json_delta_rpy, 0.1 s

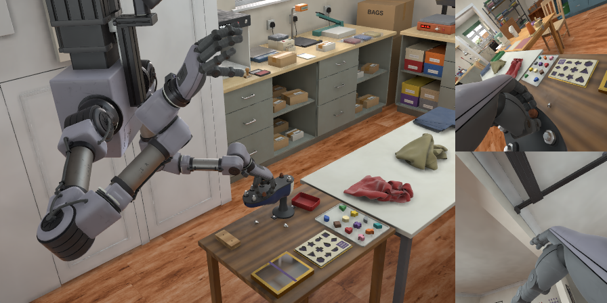R 451 -341 972, 96 26 11, 2 -44 90, 96, tips 15 -12 123, 26 105 124, 5 106 125, -16 106 122, -40 102 103. L 454 341 189, -2 1 -100, -94 -33 1, 24, tips 15 -28 124, 22 -66 125, 5 -67 125, -11 -40 66, -27 -38 59. Base. Camera 556 -1279 1232, -13 88 -46, 99 11 -7

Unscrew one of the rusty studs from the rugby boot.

{"left": {"position": {"x": -0.3, "y": 0.1, "z": 0.1}, "rotation": {"roll": -0.2, "pitch": 0.3, "yaw": -12.8}}}
